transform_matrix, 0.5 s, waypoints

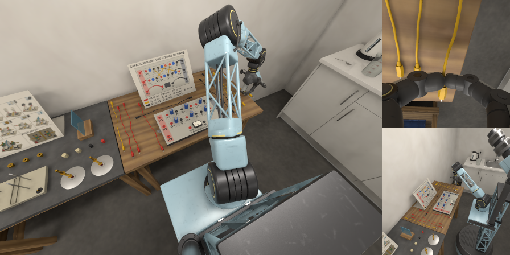R 542 -548 62, -15 -9 -98, 12 -99 7, 0, tips 0 -14 158, 30 125 157, 0 6 161, -30 126 156. Base. Camera 5 173 790, 51 -24 -83, -43 -90 0
matrix: 0.981 0.116 -0.153 0.542 0.103 -0.991 -0.090 -0.548 -0.162 0.073 -0.984 0.062; gripper: 0.000; thumb: 0.000 -0.014 0.158; index: 0.030 0.125 0.157; middle: 0.000 0.006 0.161; ring: -0.030 0.126 0.156
base: 0.000 0.000 0.000

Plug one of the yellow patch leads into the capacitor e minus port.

matrix: 0.779 0.623 0.063 0.555 0.626 -0.779 -0.039 -0.458 0.025 0.070 -0.997 0.089; thumb: 0.000 -0.009 0.155; index: 0.030 0.128 0.154; middle: 0.000 -0.004 0.155
